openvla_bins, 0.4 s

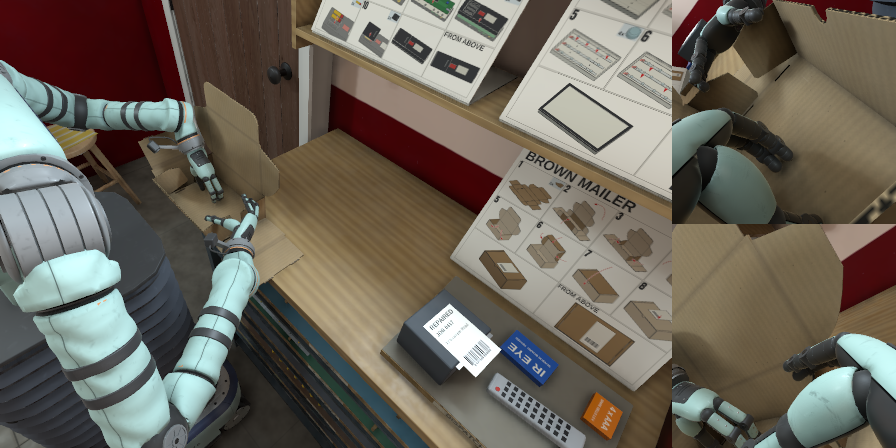R -247 -34 847, -70 -47 54, 71 -53 46, 81, tips 18 -10 104, 17 88 105, 4 89 105. L -335 -82 972, -5 70 71, -73 -51 46, 48, tips 12 -9 104, 18 -70 105, 3 -70 105. Base. Camera 1536, 7 -69 -72

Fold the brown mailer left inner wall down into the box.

131 127 130 131 129 127 186 129 137 128 128 122 128 128 121 128 128 128 128 128 128 128 139 128 128 129 128 128 128 128 128 128 128 128 128
